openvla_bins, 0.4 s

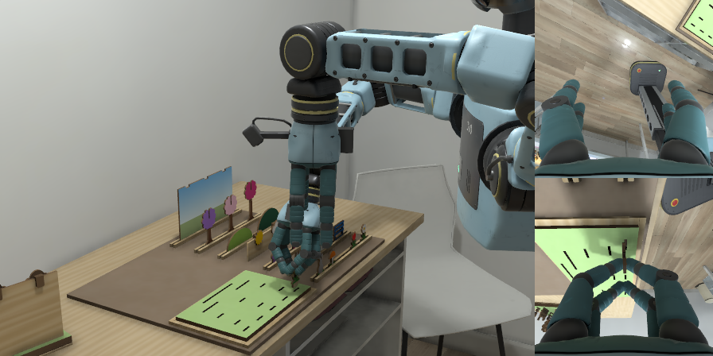R 47 176 1453, -19 98 -3, 85 15 -50, 0, tips 19 -6 130, 19 8 130, -19 4 130, -19 -5 130. L 61 53 975, 1 95 30, 11 -30 95, 112, tips 19 66 131, 19 -66 131, -19 -66 131, -19 66 131. Base. Camera 676, -1 -95 -30

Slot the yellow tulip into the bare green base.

129 131 128 124 127 122 0 128 128 128 128 128 128 128 128 128 128 128 128 128 128 128 128 128 128 255 128 128 128 128 128 128 128 128 128 128 128 128 128 128 128
